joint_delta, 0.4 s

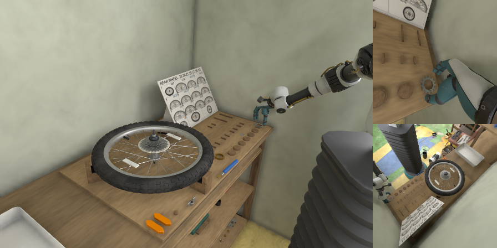R joints -32 63 56 38 -22 69, 165 -797 835, 1 -1 -100, 38 -92 2, 68, tips 15 5 124, 23 88 125, 6 88 125, -10 40 66, -21 39 59. Torso joints 444. Base. Camera 497 593 1477, 6 -89 -45, -100 -8 4

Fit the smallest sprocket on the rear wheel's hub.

R512506477668558246501t500500500i500500500m500500500r500500500l500500500
